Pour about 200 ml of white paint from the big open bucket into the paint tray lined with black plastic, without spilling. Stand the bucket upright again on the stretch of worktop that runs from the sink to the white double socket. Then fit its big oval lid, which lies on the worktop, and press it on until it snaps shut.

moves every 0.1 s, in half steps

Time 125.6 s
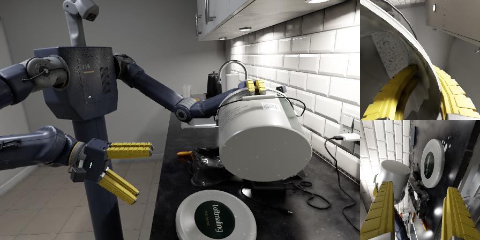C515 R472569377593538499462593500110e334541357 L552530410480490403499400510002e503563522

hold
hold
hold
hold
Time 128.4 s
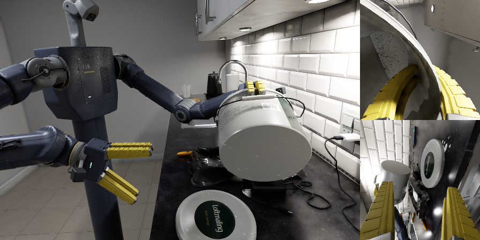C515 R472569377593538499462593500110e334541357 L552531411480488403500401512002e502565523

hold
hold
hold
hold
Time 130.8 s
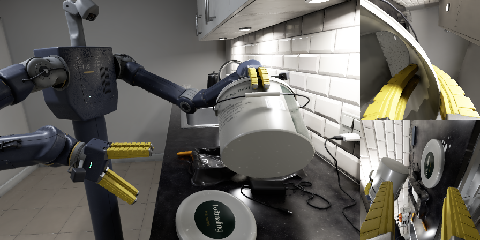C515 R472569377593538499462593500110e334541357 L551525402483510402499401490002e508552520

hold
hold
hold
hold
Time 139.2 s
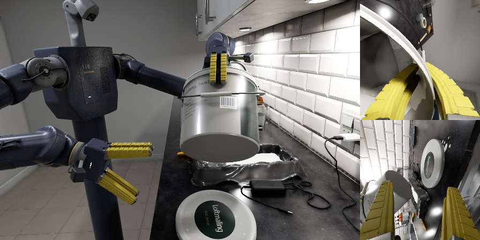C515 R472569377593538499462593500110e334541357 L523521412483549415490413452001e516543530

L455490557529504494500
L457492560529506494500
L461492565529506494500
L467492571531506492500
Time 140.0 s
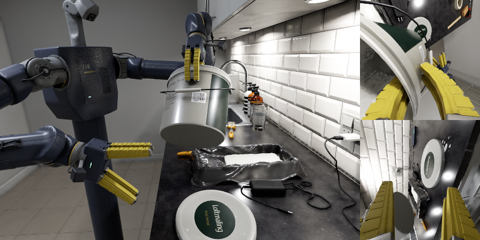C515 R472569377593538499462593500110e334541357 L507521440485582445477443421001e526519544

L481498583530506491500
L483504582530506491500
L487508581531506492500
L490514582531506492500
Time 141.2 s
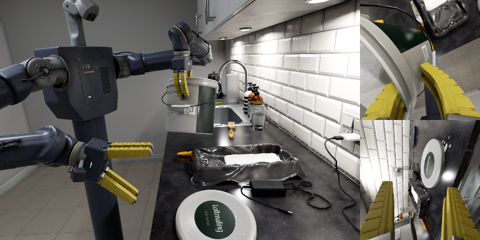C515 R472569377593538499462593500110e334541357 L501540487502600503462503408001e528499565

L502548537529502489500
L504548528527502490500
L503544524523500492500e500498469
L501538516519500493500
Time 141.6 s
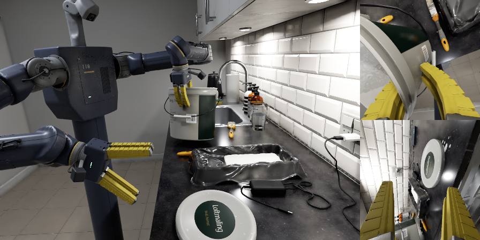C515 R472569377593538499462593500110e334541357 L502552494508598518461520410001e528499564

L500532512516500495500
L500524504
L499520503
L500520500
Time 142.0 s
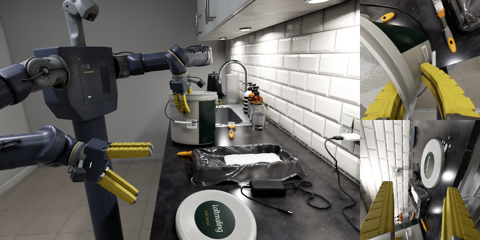C515 R472569377593538499462593500110e334541357 L502558495511597524462526411001e528501561

L501522502
L501518502
L499514503
hold
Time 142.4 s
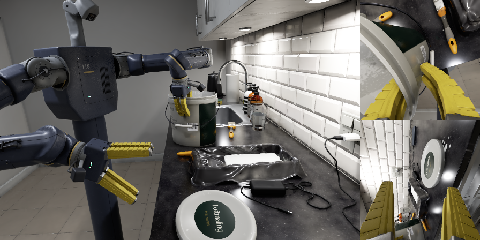C515 R472569377593538499462593500110e334541357 L502562495511596524462527412001e528503561

hold
hold
L500502504
hold
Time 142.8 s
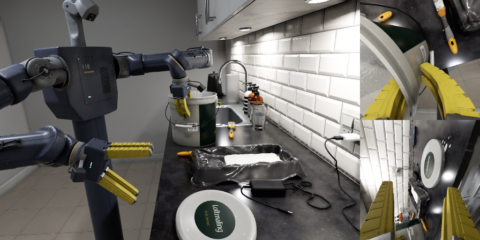C515 R472569377593538499462593500110e334541357 L502562495511596524462526412001e528503561

hold
hold
hold
hold
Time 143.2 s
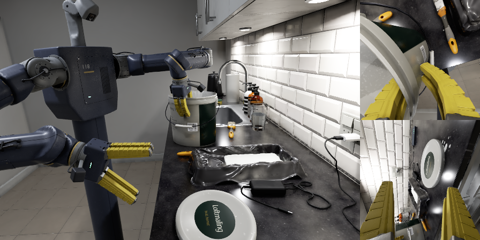C515 R472569377593538499462593500110e334541357 L502562495511596524462526412001e528503561

hold
hold
hold
hold
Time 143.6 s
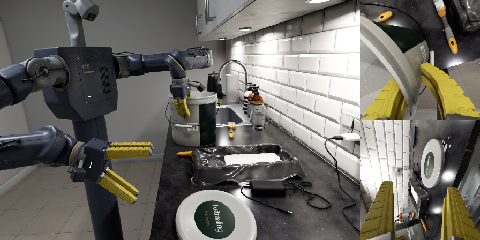C515 R472569377593538499462593500110e334541357 L502562495511596524462526412001e528503561

hold
hold
hold
hold
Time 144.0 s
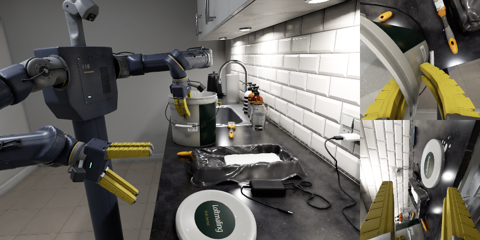C515 R472569377593538499462593500110e334541357 L502562495511596524462526412001e528503561

hold
L501510502504500500540
L501510502504500500540
L501508502502500499540
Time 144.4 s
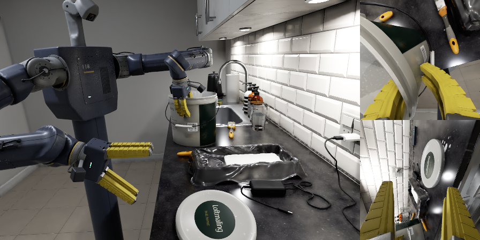C515 R472569377593538499462593500110e334541357 L502562495511596526462528412001e528503560

L499506503500500500540
L499504503500500500540
L500500500
hold
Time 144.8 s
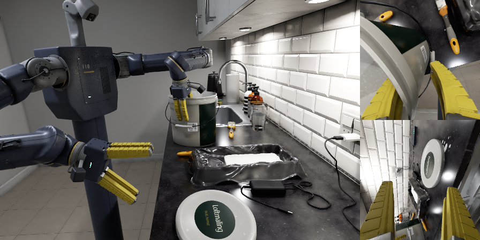C515 R472569377593538499462593500110e334541357 L502563496511596526462528412055e528503560

hold
hold
hold
hold
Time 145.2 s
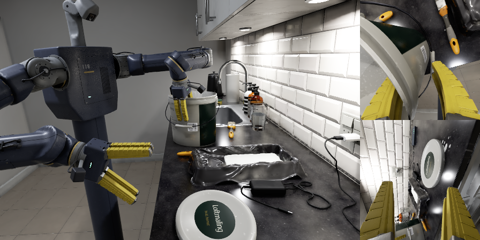C515 R472569377593538499462593500110e334541357 L502563496511596526462528412056e528503560

hold
hold
hold
R504502500500500500460 L500496500
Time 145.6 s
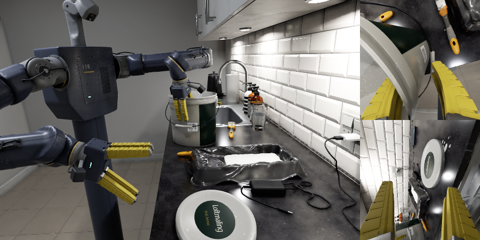C515 R472569377593538499462593500110e334541357 L502563496511596526462528412056e528503560

R511504498501500502460 L500486500498500501500
R523508495500500504460e523526502 L500470500495500503500
R538514493500500507500e540536500 L500450500493500504500
R550516492500500512460 L499436498490500504500
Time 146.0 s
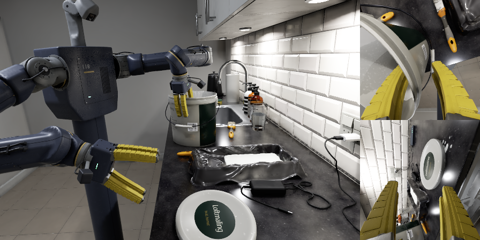C515 R477571376591541499459591501089e339545357 L502557496510597523461525411056e528500562

R557518493499500513460 L499430498489500505500
R558520491500500514468 L500428500487500506500
R560522490500500514500 L501426502487500506500
R559520489500500514500 L505424508489500505540
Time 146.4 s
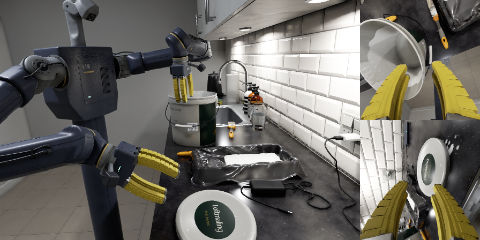C515 R489575374587550500450587500051e354551356 L502541496506599514461515409056e527493568

R558520491500502512500 L509424522490500506540e493470545
R560520490500502512500 L516422540490500506540e490470563
R560522490500500514500 L522420557490500504540e485466578
R557520490500500514500 L523418563490500504540
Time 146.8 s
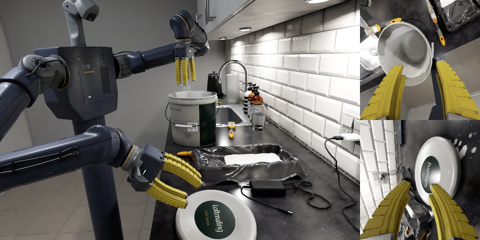C515 R500579373583556499444583501045e369554357 L504527502503600507460508409075e525486581

R553518490500500512500 L522422564492500505528
R545516493499500510500 L521434555493500504500
R532512494500502507500e540494503 L516452540
R518506495500502504500 L509472522498500501500
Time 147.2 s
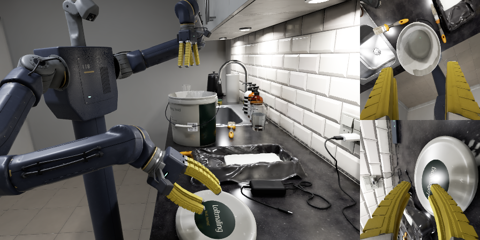C515 R512583371577564500436577501045e381554358 L509510515500600500460500408110e520479595

hold
hold
hold
hold
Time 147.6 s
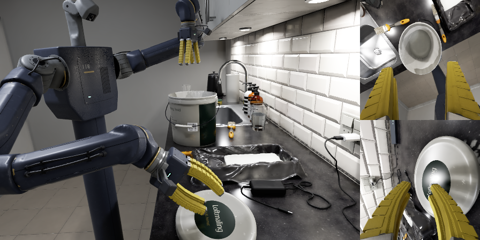C515 R513584370577564499436577501045e382554358 L509509516500600500460500408110e520479597

hold
L500500500
L500502500
L502502499
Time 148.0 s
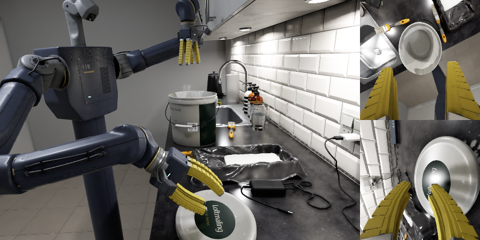C515 R512584370577564499436577501045e382554358 L509509516500600500460500408110e520479597

hold
hold
hold
R500504500
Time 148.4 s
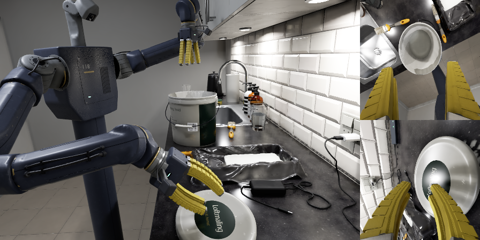C515 R512584370577564499436577501045e382554358 L510509516500600500460500408110e520479597

R500510500
R499516498
R497522499
R494524499
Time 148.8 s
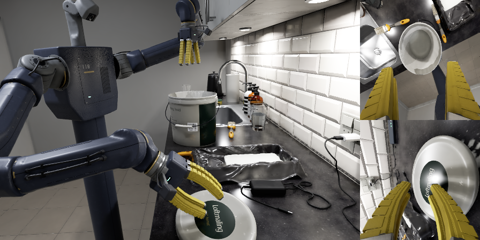C515 R512586370577564499436577501045e382555359 L510509516500600500460500408110e520479597

R492524498
R477516498
R464510499
R453508501
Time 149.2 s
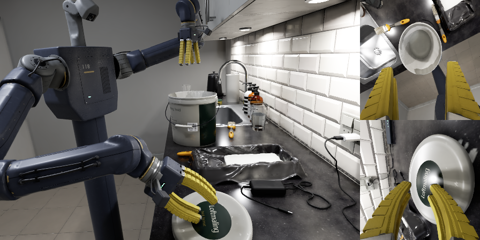C515 R508589370577564499436577501043e377556358 L510509516500600500460500408110e520479597

R451508500
R449508502
R449508502
R449508502
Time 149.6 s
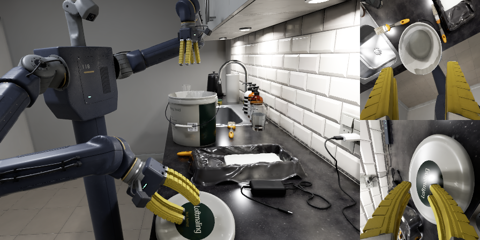C515 R497589370577564499436577501043e367554357 L510509516500600500460500408110e520479597

R449508502e451480493
R449506502
R453500501500500500500
R465484501501500497500
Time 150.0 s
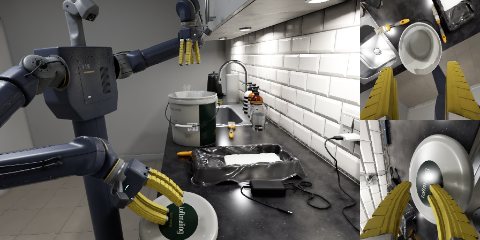C515 R487589370577564499436577501044e357550356 L510509516500600500460500408110e520479597

R474466500500500493505
R464466499499500484500
R446478501499500477500
R443490500501500476500e421466505
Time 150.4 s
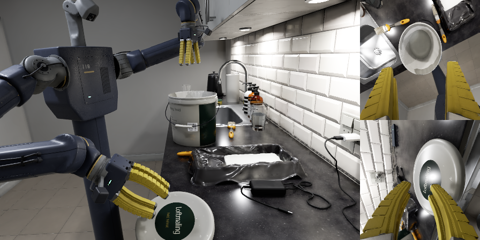C515 R479583370583555498445583501045e345546356 L510509516500600500460500408110e520479597

R452496502501498478500
R456498502500498481500
R456500502500500481500
R461500501500500481500
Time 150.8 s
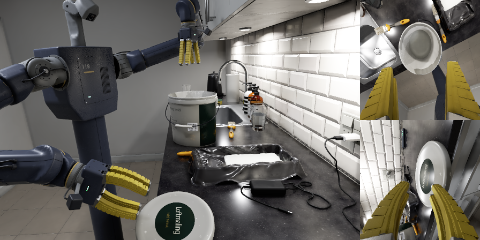C515 R469583370591542499458591500051e332542358 L510509516500600500460500408110e520479597

R463502502499500484500
R465502501500500486500
R465500501500500486500
R466500498500500486500
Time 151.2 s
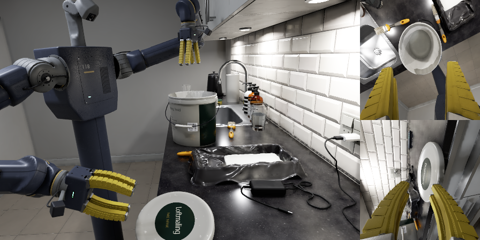C515 R461583371595532499468595500051e321548365 L510509516500600500460500408110e520479597

R467500500499500487500
R473502498500502488500e462536538
R486502500500502493500e478526526
Re494510509
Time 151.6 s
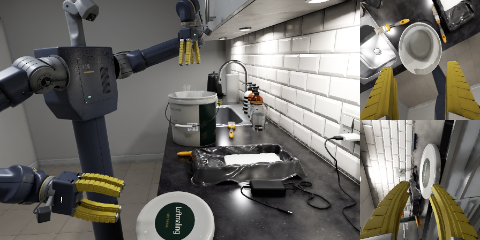C515 R455583370597524499476597500051e313553371 L510509516500600500460500408110e520479597

R500500500
R500500500
R500502500
R502510499500498496500
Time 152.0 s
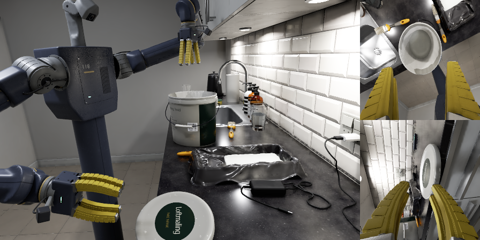C515 R456583370597524499476597500051e313553371 L510509516500600500460500408110e520479597

R503522501501498490500
R502540499501498483500
R503552498499498477500
R508554497499498477500e515564535
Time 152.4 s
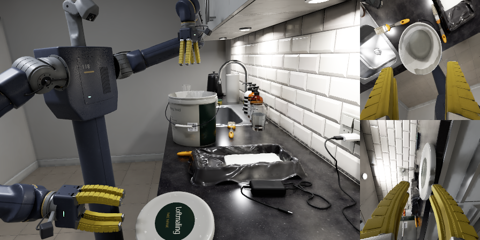C515 R456591370599513500487599500051e314564378 L510509516500600500460500408110e520479597

R513548499501500478500e524546520
R519534497499500484500e528532506
R525522498499500491500e531522500
R529510498e531512492
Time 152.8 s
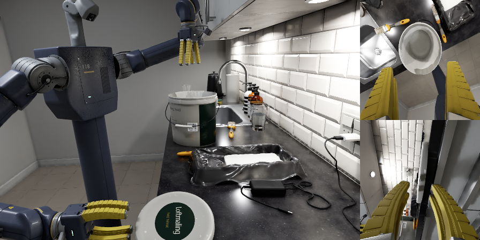C515 R459598370600501501499600500051e319572380 L510509516500600500460500408110e520479597

R531504500500500500500e529508489
R531502500e527508490
R529502501e525506491
R520500502500500500500e519502493
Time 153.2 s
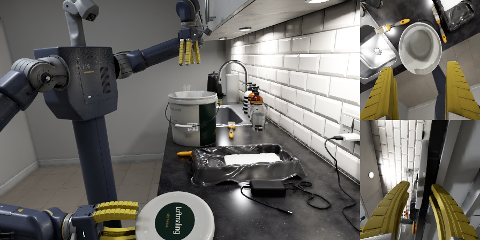C515 R467599370600500501500600500051e325574378 L510509516500600500460500408110e520479597

R512500500
hold
hold
R500498500500500500460
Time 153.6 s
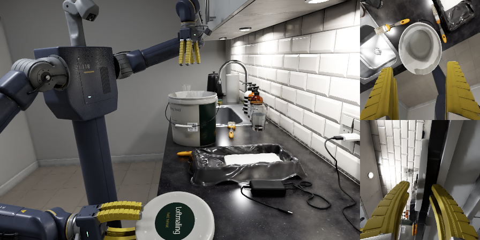C515 R468599370600500501500600500051e327574378 L510509516500600500460500408110e520479597

R500498500500500500460
R500500500500500500460
hold
R500500500500500500460
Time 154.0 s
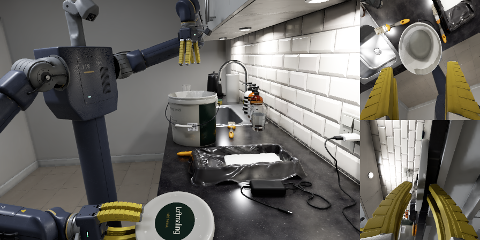C515 R468599370600500501500600500031e327574378 L510509516500600500460500408110e520479597

R500500500500500500469
hold
hold
hold
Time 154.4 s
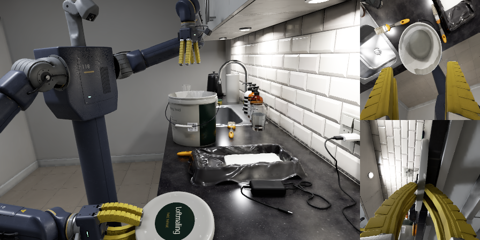C515 R468599370600500501500600500011e327574378 L510509516500600500460500408110e520479597

hold
hold
hold
R500494500500500500500
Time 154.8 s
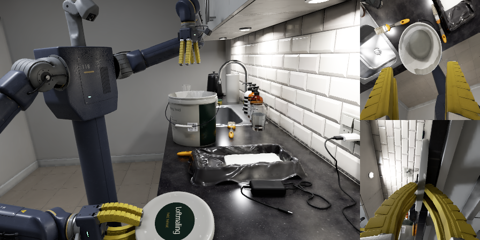C515 R468599370600499501501600500010e327574378 L510509516500600500460500408110e520479597

R500486500501498497500
R500472500501496494500
R500460500502496492500
R498450501501496490500
